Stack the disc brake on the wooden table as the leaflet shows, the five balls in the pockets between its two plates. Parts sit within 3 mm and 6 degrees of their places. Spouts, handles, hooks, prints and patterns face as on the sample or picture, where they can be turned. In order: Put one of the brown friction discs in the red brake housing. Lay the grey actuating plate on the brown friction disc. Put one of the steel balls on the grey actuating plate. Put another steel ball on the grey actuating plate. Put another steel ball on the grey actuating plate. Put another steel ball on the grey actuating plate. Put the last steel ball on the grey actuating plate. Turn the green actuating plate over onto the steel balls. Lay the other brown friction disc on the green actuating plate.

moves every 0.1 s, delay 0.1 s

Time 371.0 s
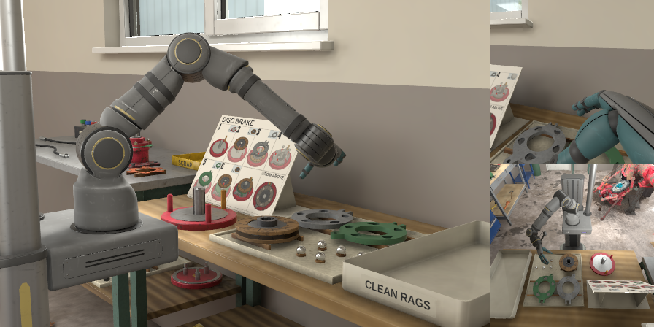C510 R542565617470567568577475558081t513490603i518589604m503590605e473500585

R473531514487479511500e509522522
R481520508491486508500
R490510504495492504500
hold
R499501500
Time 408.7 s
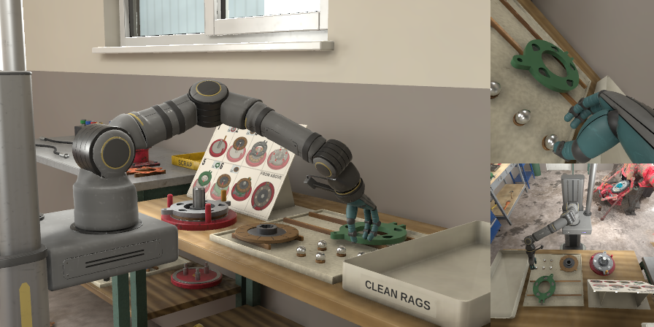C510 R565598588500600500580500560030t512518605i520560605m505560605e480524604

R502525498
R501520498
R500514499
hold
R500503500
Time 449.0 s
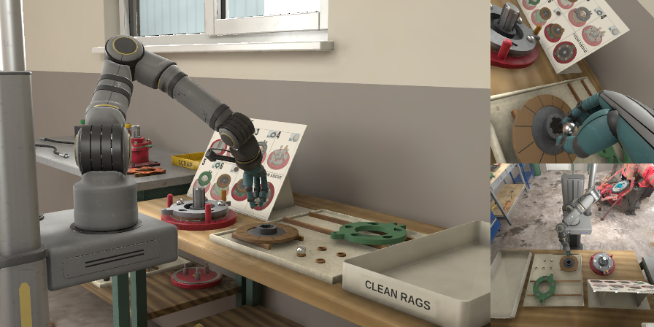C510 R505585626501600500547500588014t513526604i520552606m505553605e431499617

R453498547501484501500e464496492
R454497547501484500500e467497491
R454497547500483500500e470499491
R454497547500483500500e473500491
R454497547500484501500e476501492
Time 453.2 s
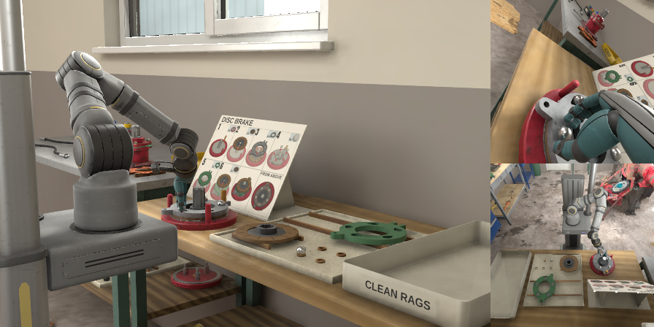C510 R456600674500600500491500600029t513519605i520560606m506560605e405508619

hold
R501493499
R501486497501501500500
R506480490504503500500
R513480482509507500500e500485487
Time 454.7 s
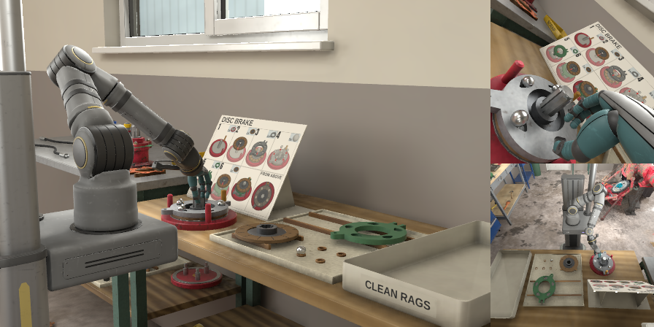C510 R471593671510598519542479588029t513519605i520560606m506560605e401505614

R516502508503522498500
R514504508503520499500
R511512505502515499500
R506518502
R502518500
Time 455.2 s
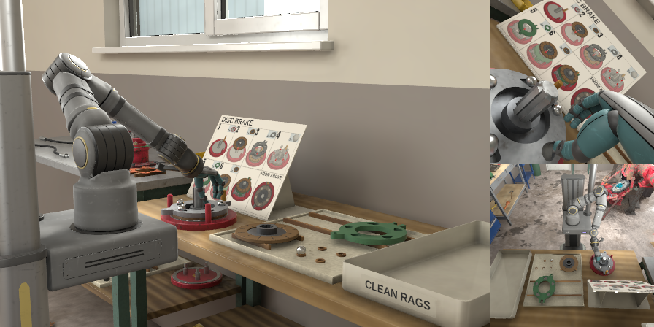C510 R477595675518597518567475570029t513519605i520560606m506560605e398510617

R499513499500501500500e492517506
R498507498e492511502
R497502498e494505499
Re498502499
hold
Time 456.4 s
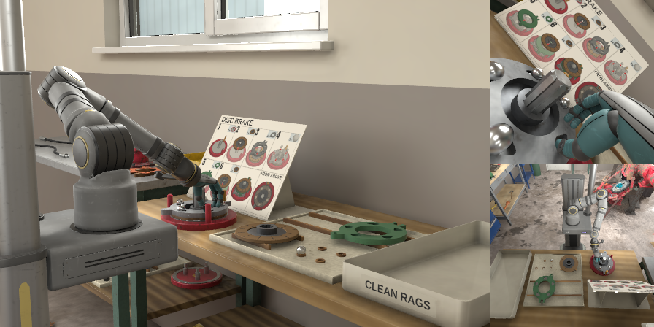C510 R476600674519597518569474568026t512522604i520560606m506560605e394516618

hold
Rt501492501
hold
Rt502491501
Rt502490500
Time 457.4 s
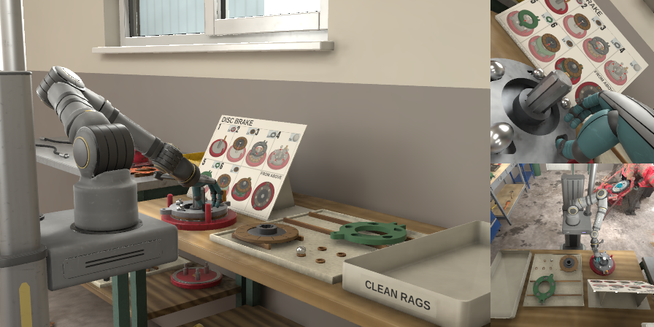C510 R476600674519597518569474568026t512522603i520560606m506560605e393516618

Rt502487502
hold
Rt502486501
hold
Rt502485501
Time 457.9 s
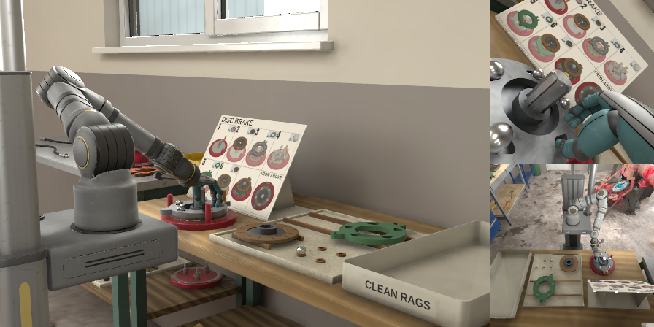C510 R476600674519597518569474568026t513521604i520560606m506560605e393516618

R499500499
R502496500t502484501
R504489501
R504474501
R505463497
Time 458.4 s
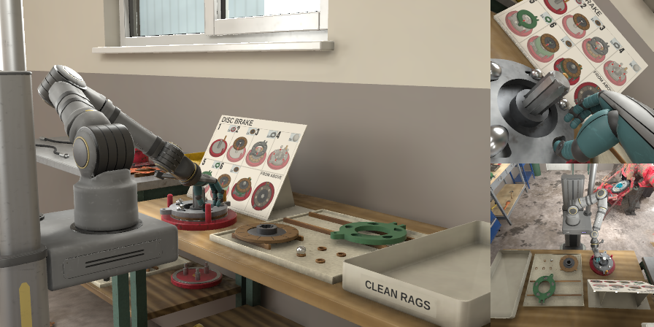C510 R477599675519597518569474568031t513516605i520560606m506560605e394515618

R513461486499498501500t499502500
R522469473498496502500t499503500i500499500
R531484459497495503500t499514498i499494498m500496498e531471488
R537497450496494503500t499502499i500500499m500500501e533482497
R540504446495493503500t499506499i500501500m500501500e536489504
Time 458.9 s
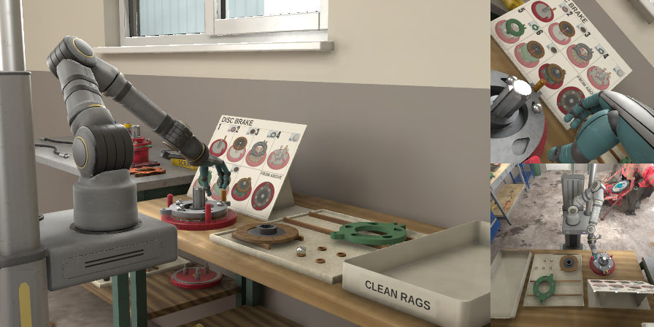C510 R483585667517597517566476571035t514511605i520559605m505559605e404499610

R541506444495492503500i500502501m500501501e541493507
R541507444495492503500t500509499i500497500m500497499e544496509
R540507444496493504500t500500501i500501500m500501500e546501510
R540507444496493504500t500506499i500498499m500498499e549506511
R541508444495493504500t500499501i500503501m500503501e551510510
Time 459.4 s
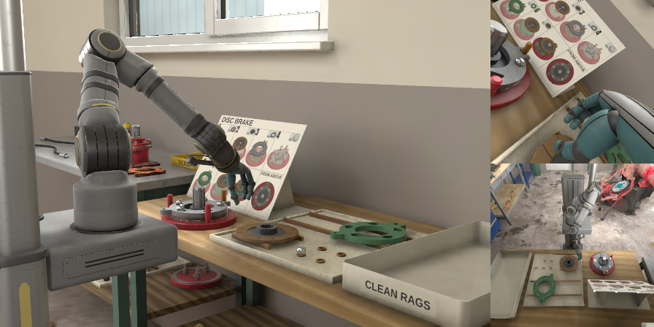C510 R500588643511599511559484580025t513520604i520557605m506558605e422496613

R541508444495493503500e554514508
R541508444495493503500e556517505
R541507443495493503500t500499500i500501500e557519501
R540507444495493503500t500499500e557521496
R538507447496493503500e554522491
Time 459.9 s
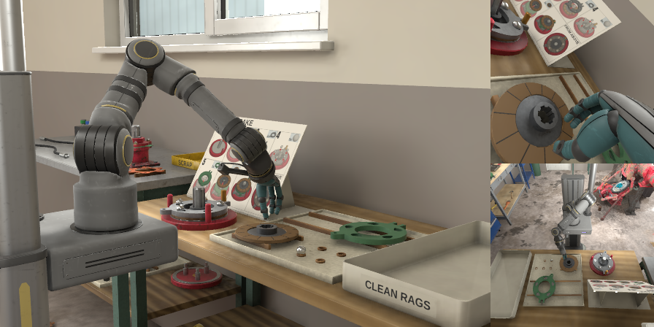C510 R517591619505600505550493586029t513519605i520560606m506561606e445502616

R533506453496494503500e547521488
R525505464497496502500
R517503476498497501500
R509501488
R504500495
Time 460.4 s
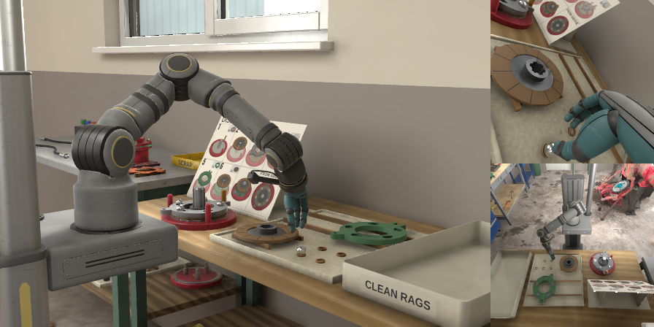C510 R530594600501600500542499591030t513518605i520561606m506561606e464510612

hold
hold
hold
R501504500
R502509500
R504518499500501501500
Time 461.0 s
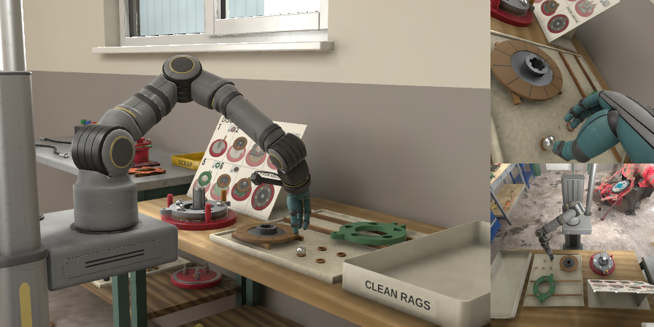C510 R531594599501600500542500591030t513518605i520561606m506561606e465510612

R505525499
R504528499
R503526499
R501520499
R501514500
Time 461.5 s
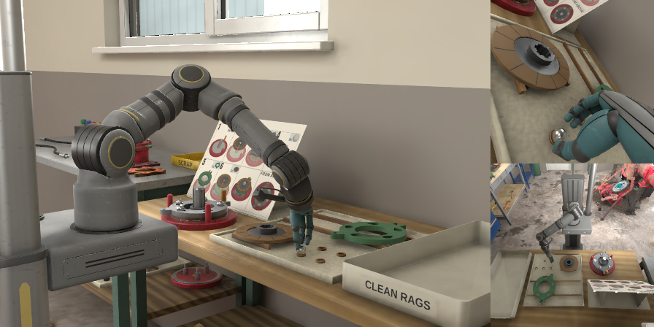C510 R533604598500600500543500590030t513518605i520561606m506561606e470516611

hold
R500503500
hold
hold
hold
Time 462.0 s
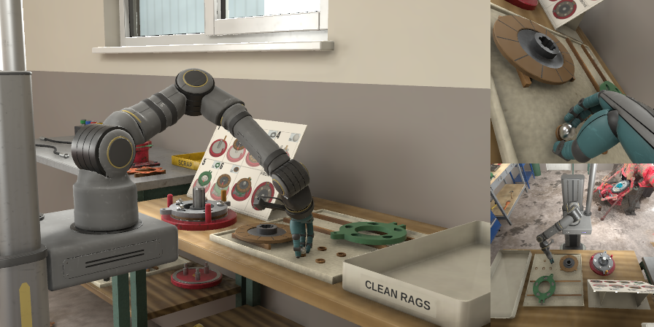C510 R533608598500600500543500590030t513518605i520561606m506561606e471518611

Rt500504500i500497500m500496500
Rt500506500i500494500m500494500
Rt500506500
Rt500503500
Rt500502499m500498499
Rt500503499i500499499m500498499
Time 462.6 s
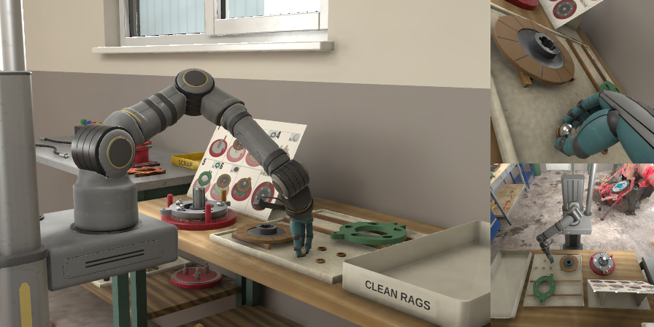C510 R533608598500600500543500590019t513523605i520555606m506555606e471518611

hold
Ri500499500
hold
hold
R500494501
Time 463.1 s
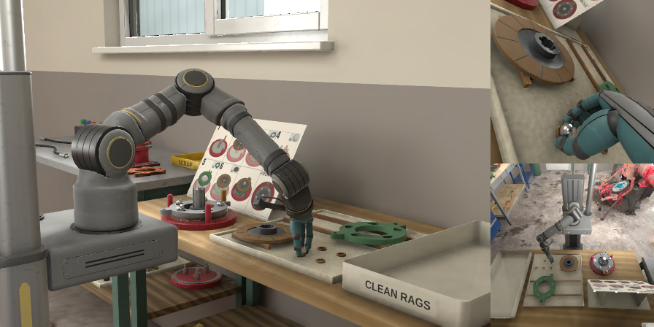C510 R533608598500600500543500590017t513525604i520555605m506554605e471518611

R498486503e493494503
R495473506500499500500e486486504
R492462510500498500500e479479505
R486456517500494500500
R480457524500489501500
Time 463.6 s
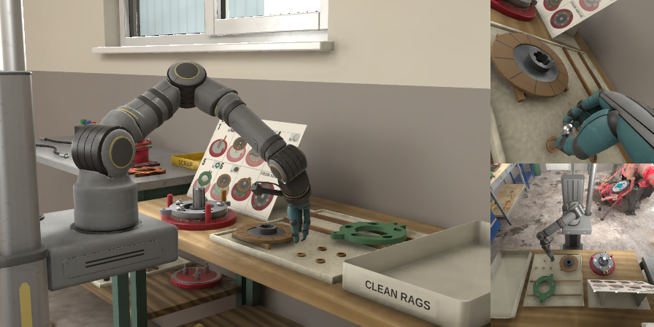C510 R531598601500600500541500591017t513525604i520554606m506554605e467514612

R475467530500484501500
R473478534500480501500
R473488534500478500500
R473494534500478500500e482496507
R473497534500477500500
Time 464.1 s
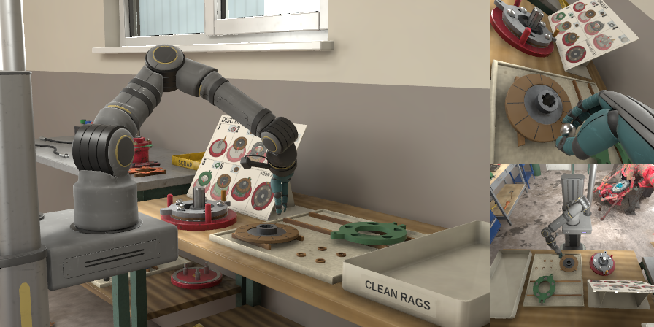C510 R520587614500600500516500599017t513525604i520554606m506554605e455504614

R473498534500477500500
R473497534500477501500
R473497534500478501500
R473497534500478501500
R473498534501478500500
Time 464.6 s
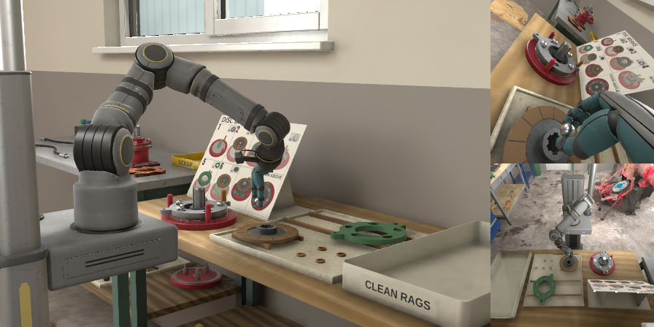C510 R508586629500600499482501598017t513525604i520554606m506554605e448503616

R473498534501477500500e487502506
R473497534501477500500e487504507
R473497534500477501500
R473497533500478500500
R473498533500478500500
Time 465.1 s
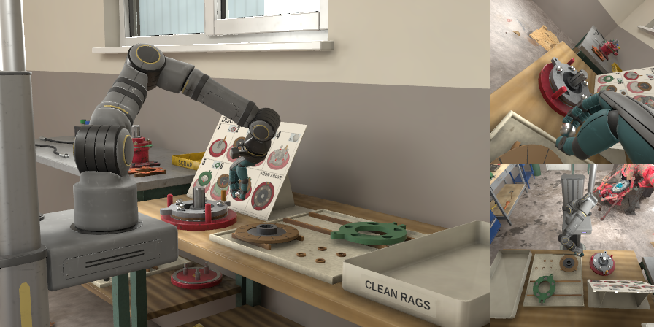C510 R496585645500600500450500586017t513525604i520554606m506554605e442504619

R473498533500478500500
R473497534500478501500
R474497533500478501500i500499499
R473497534501477500500
R474499533501478500500
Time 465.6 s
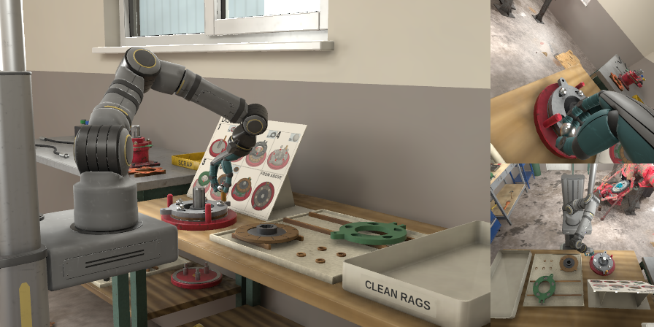C510 R484584659500600499424500565017t513525604i520554605m506554605e438506622

R475506531501479500500i500499500
R478514527500482500500
R486525518500488500500e499521513
R493532509
R498531502
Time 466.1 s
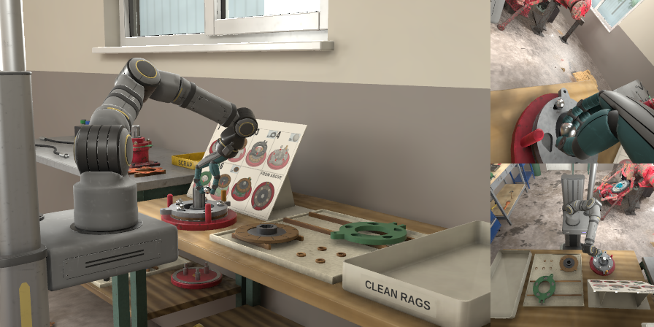C510 R474589671500600499409501542017t513525604i520554605m506554605e437512626

R500526499
R501519499501500500500
R501514499
hold
hold
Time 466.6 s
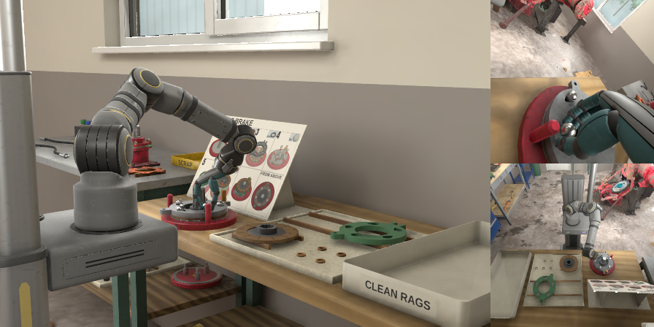C510 R474599671500600500409500542017t513525604i520554605m506554605e438518629

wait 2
Rt500501500
Rt499500500i500499500m500499500
Rt500499500i500501500m500501500
Rt500498500i500502500m500502500
Rt500497500i500503500m500503500
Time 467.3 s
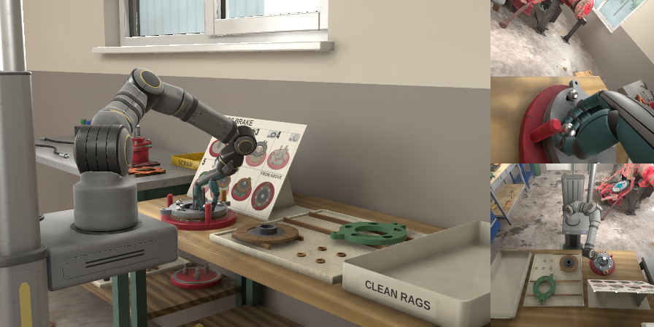C510 R474600671500600500409500542018t512524604i520554605m506554605e438518629

Rt500497500i500504500m500504500
Rt500497500m500504500
hold
Ri500501500
hold
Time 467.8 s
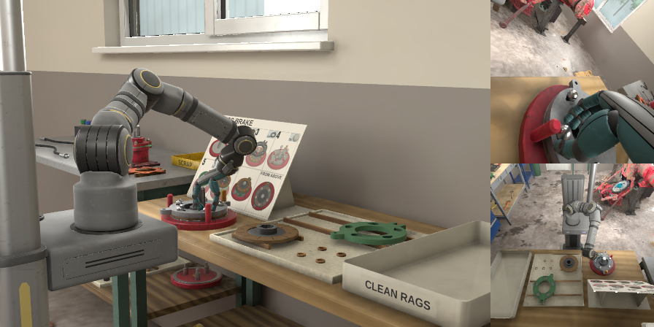C510 R474600671500600500409500542027t512520604i520559605m506559605e438518629

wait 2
R501494499t500499500i500501500
R501486499t500498500m500501500
R502471499500501500500
R504460497500503500500i500501500m500502500
R513460491502508501500i500501500
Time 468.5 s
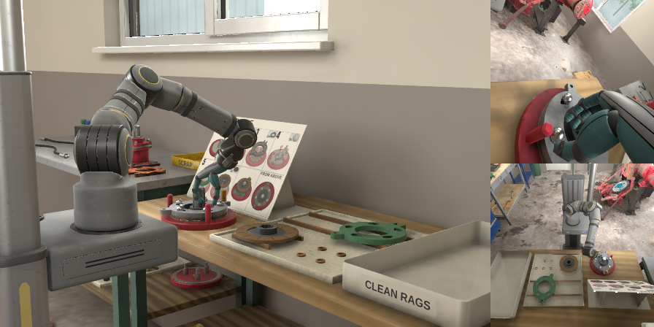C510 R474594671500600500409500542029t512518604i520560605m506560605e438516628

R523470485504514501500t500498500i500502500
R531484480505519501500m500501500
R534495478505521501500m500501500
R534501478506522501500i500501500e510495494
R533503478506522501500t501499500i500501500m500501500
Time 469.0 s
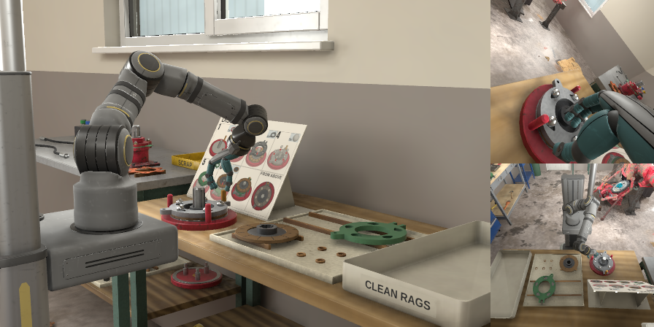C510 R485584665500600506422496562033t512517604i520562605m506562605e440508623

R534503478506522500500
R533503478506521500500t500498500i500501500m500502500
R534503478506522500500i500501500
R533503478506522501500t500498500i500502500
R534503478505522501500
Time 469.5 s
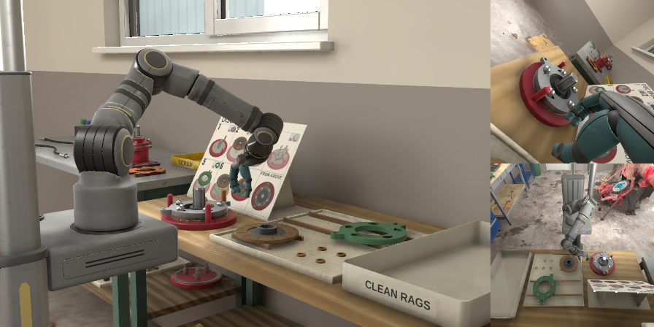C510 R499586656503599515446489584036t513515604i520563605m506564605e445506620

R533503478505521501500m500501500
R533503479506521500500t500499500i500501500
R533503479506522500500t500498500i500501500m500502500e513503496
R533503479506522500500
R533504478506522500500i500501500
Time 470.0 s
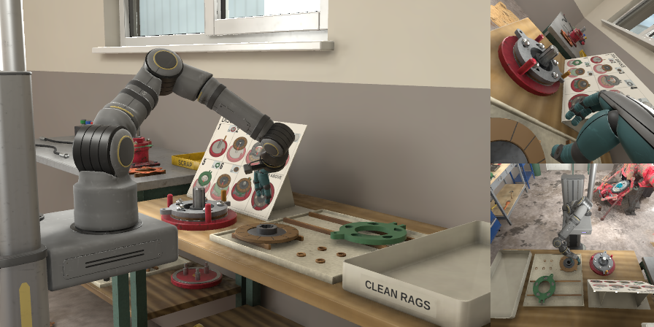C510 R514587647508597522476480595040t513513604i520565605m506566605e452506617

R533503478506522501500i500501500
R533503478506522501500t500499500i500502500m500501500
R533503479506522501500
R533504479505522500500t500498500m500501500
R533504479505522500500i500501500e512506497
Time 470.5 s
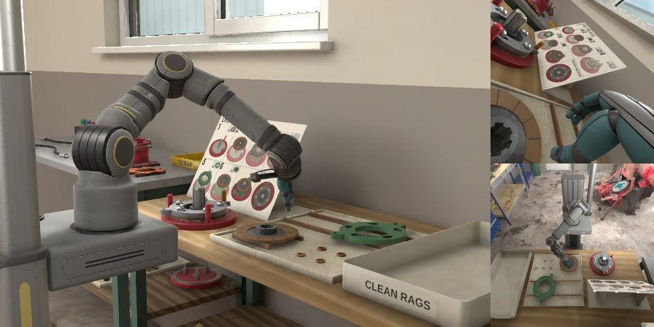C510 R529588638514595527509471595042t512512604i520567605m506567605e459508615

R533504479505522500500i500501500m500502500e512507497
R533503479506522500500e512507497
R532503479506521500500t500499500i500502500e512507495
R532503479506522500500e511507495
R532503479506522501500t500498500m500501500e511507495
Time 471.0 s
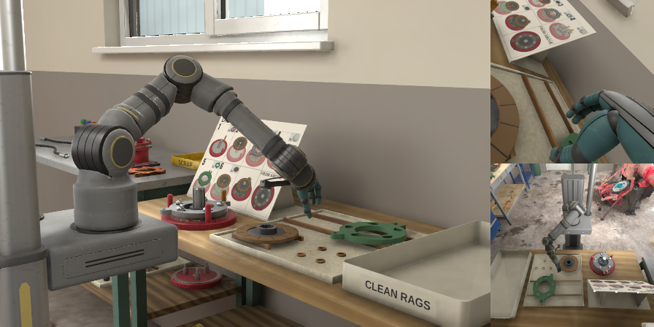C510 R543590629523593529539464585046t512510604i520569605m506569605e464511613

R533503479506522501500
R532503479506521500500i500501500m500501500
R530503481505520500500
R527502483505518500500t500499500m500501500
R521502487504514500500
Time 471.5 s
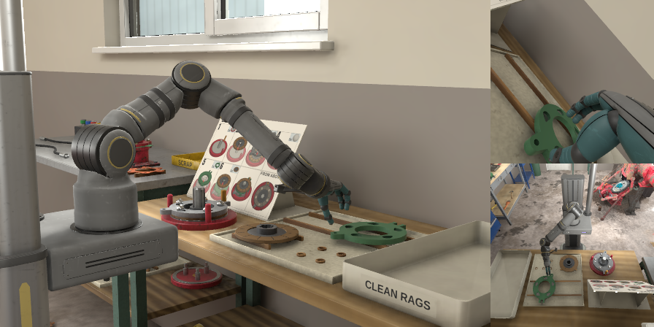C510 R557591620531591528563458565048t512509604i520570605m506570605e469514611

R515501491502510500500
R508501495501506500500
hold
R501500499
hold
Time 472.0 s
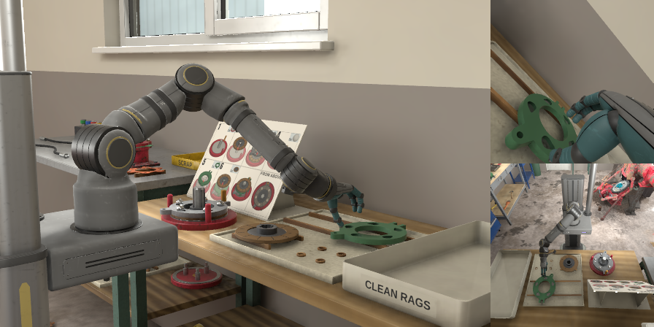C510 R562592617534590527571456555049t512508604i520570605m506570605e471515610

hold
R502502501499500501500
R503504502498500503500
R507510505495500507500
R510515507492500510500
R512520509490500512500e508516502
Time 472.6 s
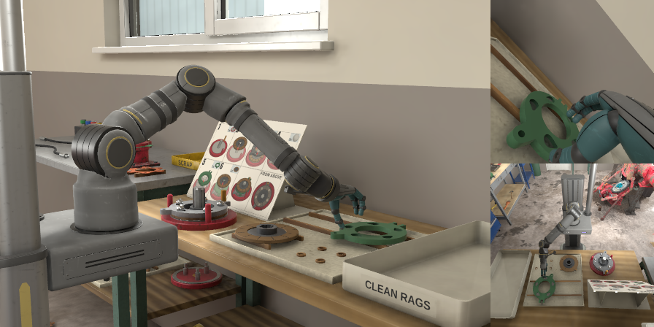C510 R564594618530593524573462557049t512508604i520570605m506570605e471516610

R513522509489500513500e510520502
R510523506490500512500
R507523503491500511500t500501500i500499500m500499500
R503519502493500508500
R501514501495500506500
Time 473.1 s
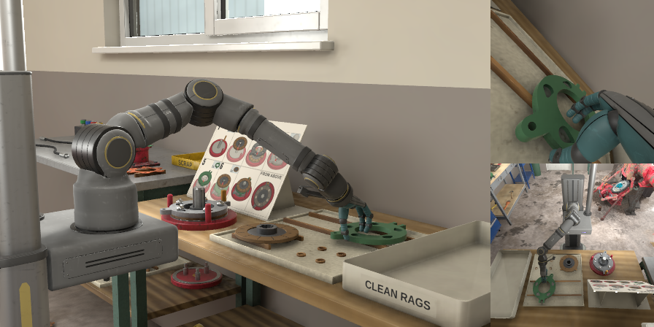C510 R567605620512599510578485561049t512509604i520570605m506570605e476524610

R500508500
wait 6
R500499500
hold
hold
Rt500505500i500495500m500495500
hold
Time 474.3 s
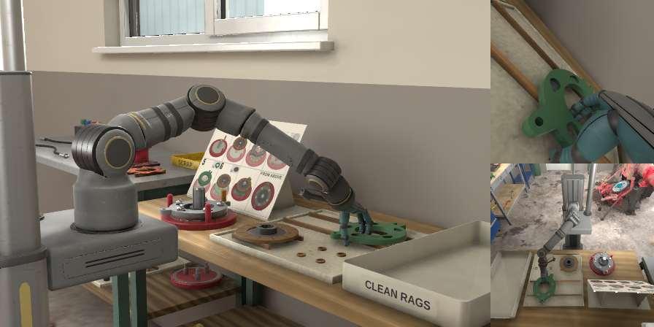C510 R567607620508599506578490561048t512509604i520569605m506570605e477527610

Rt500505500i500495500m500495500
R500500500t500504500i500495500m500495500
Rt500504500i499500500m499500500
Rt500504500
Rt501505499i499496499m500496499
Rt501514497i500490498m500490497
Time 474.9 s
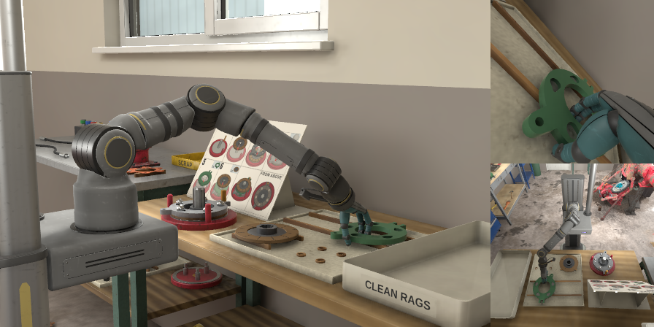C510 R567607620508599506578490561038t512516605i520565605m505566605e477527610

Rt502523494i499485497m500485496
Rt502525492i499485497m499485495
R500496500501500499500t502525492i499484497m499485496
R502490501502500497500
R505483503504500495500t501518494i498484496m500485495
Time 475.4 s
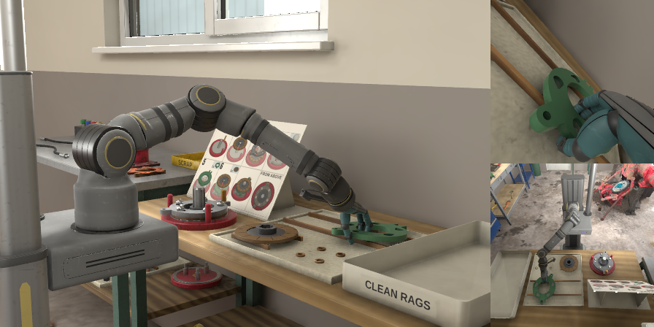C510 R568608621509599507578489561017t513529601i520559605m505559604e477527610

R509474506506500492500t500513496i498484495m500487495
R512470509509500489500t500512496i498483495m500492497
R514468510510500487500t501513496m500496500
R514466511511500486500t501513496i499490498m500498501
R514467512512500485500m500497500
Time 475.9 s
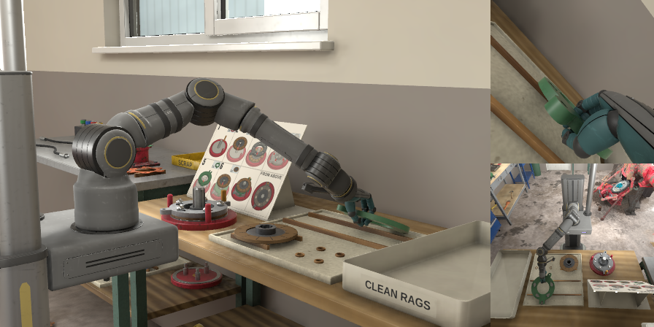C510 R573598624523596518575471559000t513537599i519547602m505546601e476523609

R515469512514500483500t500509497i499492498m500495499e501502501
R516474512514500482500t500510497i499491497m500494498e503507501
R518478513514500482500t501512495
R519479515514500482500t502516493i499493498m499495499
R517477513513500484500t502519491
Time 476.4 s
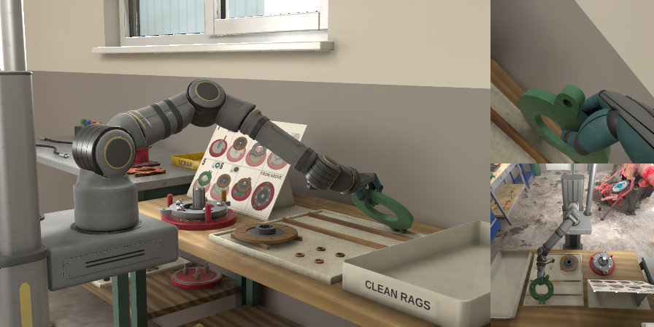C510 R581586631546582536564442550000t512535602i519543602m505542601e477524609

R514473511511500486500m499495498
R510468508508500490500i498493498
R506461504505500493500i498492497
R502458501m501495498
R499463500t502521490
